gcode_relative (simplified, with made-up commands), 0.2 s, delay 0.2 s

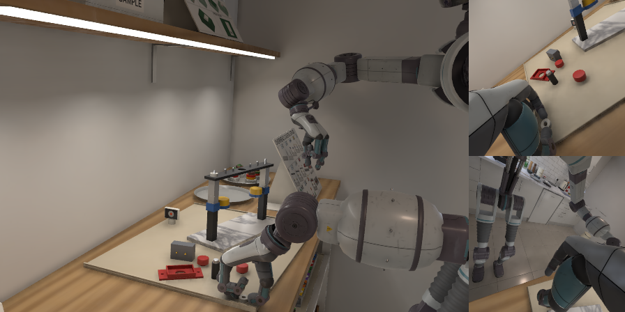R 476 -17 1032, 0 0 -100, -69 72 0, 17, tips 22 32 153, 23 84 154, 9 54 92. L 531 598 828, 0 1 -100, -99 13 0, 8, tips 24 -37 134, 27 -76 136, 9 -54 93. Base. Camera 303 1468 1327, 28 -94 -19, -95 -30 5

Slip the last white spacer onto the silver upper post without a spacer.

T1 G91 G1 X0.0 Y0.0 Z0.0 A0.0 B0.0 C0.0 S16.8
T2 G91 G1 X0.2 Y-0.2 Z6.9 A0.0 B0.0 C0.0 S3.6
T2 M100 (thumb) 0.0 -1.1 -0.5
T2 M100 (index) 0.5 0.9 -0.4
T2 M100 (middle) 0.0 0.0 -1.5
